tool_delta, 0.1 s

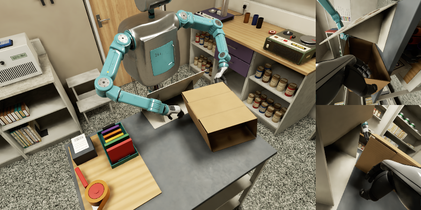R 40 889 817, 7 98 20, 97 -12 23, 31, tips 15 24 124, 22 70 125, 4 70 125. L 388 874 1051, 34 71 -62, 81 12 58, 31, tips 15 -24 124, 21 -70 125, 4 -70 125. Base. Camera 972, -5 69 72, 100 7 0

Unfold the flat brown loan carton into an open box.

R503494508504518523499t500499500i500500500m500500500 L493511506500504491500t500500500i500500500m500500500 B500500500
